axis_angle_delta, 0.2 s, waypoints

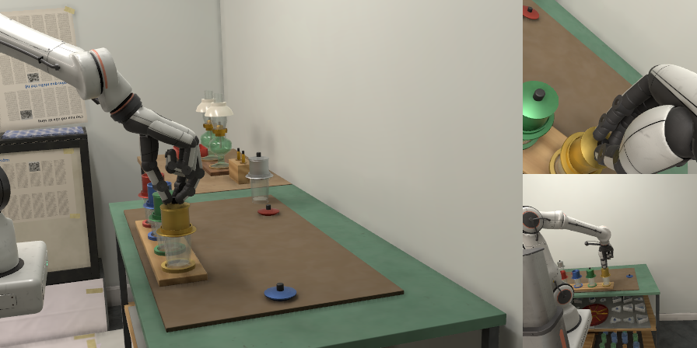R 473 -173 966, 3 1 -100, 99 13 3, 2, tips 21 54 177, 34 77 179, 9 77 178, -15 59 82, -31 59 74. Base. Camera 307 -1441 1270, 26 94 -21, 96 -28 -3

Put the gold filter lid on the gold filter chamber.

position: 0.0 0.0 -0.1; rotation: 0.07 0.01 -1.00 1.1; gripper: 0.8; thumb: 0.0 -0.4 -0.1; index: 0.0 0.7 -0.1; middle: 0.0 0.7 0.0; ring: 0.0 -0.1 0.4; little: 0.1 -0.2 0.5
base: 0.0 0.0 0.0
